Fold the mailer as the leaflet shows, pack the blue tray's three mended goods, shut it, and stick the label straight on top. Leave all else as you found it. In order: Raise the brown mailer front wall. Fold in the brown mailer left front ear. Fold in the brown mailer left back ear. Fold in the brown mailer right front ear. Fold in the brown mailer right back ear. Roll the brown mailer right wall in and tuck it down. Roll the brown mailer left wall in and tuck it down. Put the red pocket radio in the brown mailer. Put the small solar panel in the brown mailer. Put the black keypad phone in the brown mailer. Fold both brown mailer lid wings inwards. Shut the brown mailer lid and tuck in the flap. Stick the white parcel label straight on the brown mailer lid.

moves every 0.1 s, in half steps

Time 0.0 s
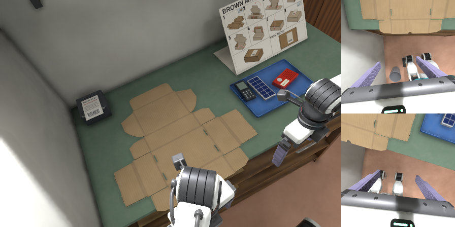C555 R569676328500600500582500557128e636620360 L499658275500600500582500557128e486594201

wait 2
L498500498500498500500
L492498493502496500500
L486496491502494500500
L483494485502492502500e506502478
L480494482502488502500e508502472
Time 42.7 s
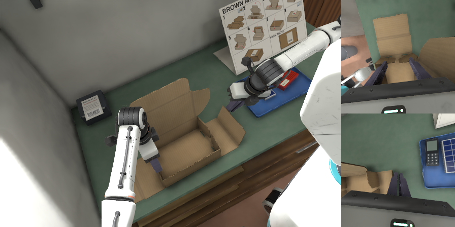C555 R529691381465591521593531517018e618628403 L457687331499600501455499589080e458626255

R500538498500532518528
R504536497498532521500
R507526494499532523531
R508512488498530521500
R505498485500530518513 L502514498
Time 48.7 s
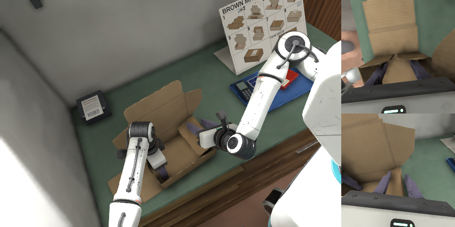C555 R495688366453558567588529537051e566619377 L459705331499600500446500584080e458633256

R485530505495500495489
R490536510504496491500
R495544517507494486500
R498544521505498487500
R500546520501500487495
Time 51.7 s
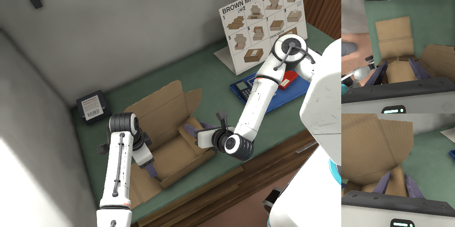C555 R494689364453559566588538529054e565621377 L453687326500600500447500584079e458626251

R504498497488514509500
R500500500495504503497
hold
R498502500500500500496
hold
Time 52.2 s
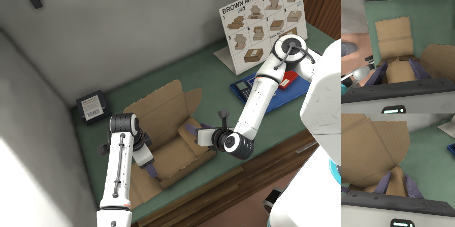C555 R495689364454560565588541524050e566622378 L453687326499600501447499584079e458626251

R498500500500500500503
hold
hold
hold
R498502498500500500497
hold
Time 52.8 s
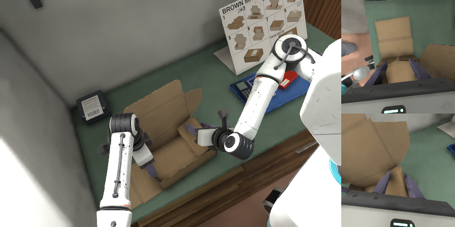C555 R495689364454560565588541524054e566622378 L453687326499600501446499584079e458626251

R499498496497506505510
R502490491493514514509e493512495
R501488487493514516500e493510495
R500494492496508509500e495506497
R498502498502498498487
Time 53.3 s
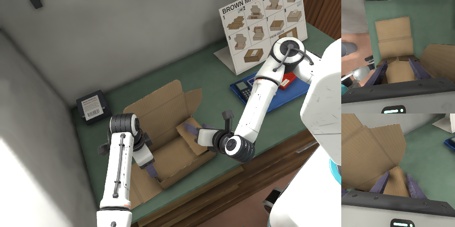C555 R495687362454559567585550515061e564623377 L453687326499600501447499585079e458626251

R493508504507490486500 L501520496
R489510506513484483496
R491512508513484483500
R493514508511484483497
R494518511511486483500
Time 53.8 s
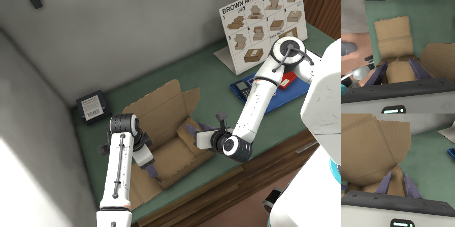C555 R494688363454558567589537528045e564622376 L453687326499600501446499584079e458626251

R495520513509490486500
R496520511510492490500
R498518509509494492500
hold
hold
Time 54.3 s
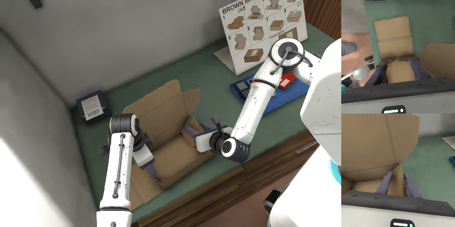C555 R493693366454557568589525539045e563622375 L453687326499600501446499584079e458626251

R498504502
hold
hold
hold
R497508505507492492487 L501520496498500498496
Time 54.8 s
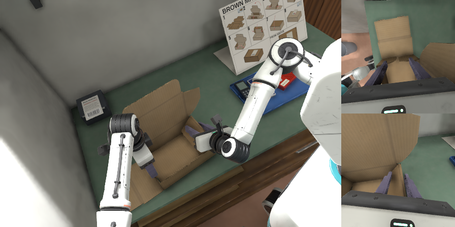C555 R493693366454557568589525539045e563622375 L453687326499600501446499584079e458626251

R496514509513486485482
R496516511515486483500
R496516511513486483500 L503518493
R496514509512486481500
R498512509512488481489
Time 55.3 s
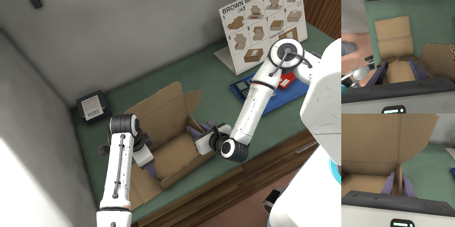C555 R492696368453556569585508551027e562621374 L453687326499600501446499584074e458626250

R502512508
R501510504502498498500
R500508502
R500504502
hold
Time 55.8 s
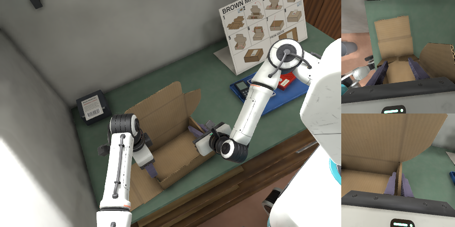C555 R493698369454556569583500555016e562621374 L453687326499600501446499584074e458626250

R500502502500500498492
hold
hold
hold
hold
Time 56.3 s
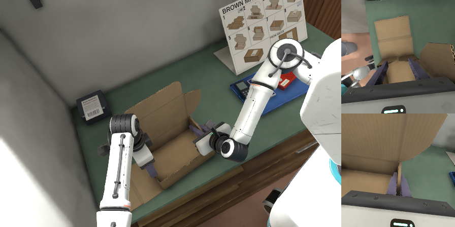C555 R493698369454556569583500555009e562621374 L453687326499600501446499584074e458626250

hold
R498500498500500500497
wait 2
R498512498
R498522498
R498532498
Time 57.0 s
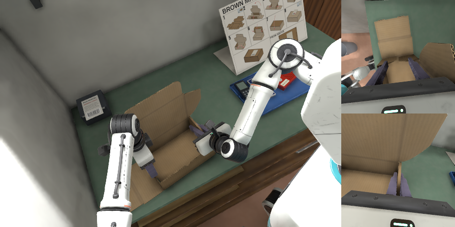C555 R493698369454556569583500556009e562621374 L453687326499600501446499584074e458626251

R500540500
R500548500500500500506
R500550500
R498544500
R498540500 L500514498500502498500
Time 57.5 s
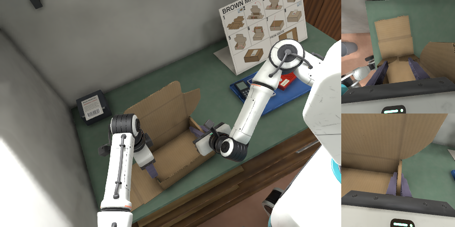C555 R493701369455559567583501556010e563622374 L453687325499600500446499584074e458626251

R498528502 L503494493500510500500
R496512503 L504472491500518500500
R496502503 L496466491500528500500
R499492504 L488476492500532500500
R499492504 L489490494500520500500
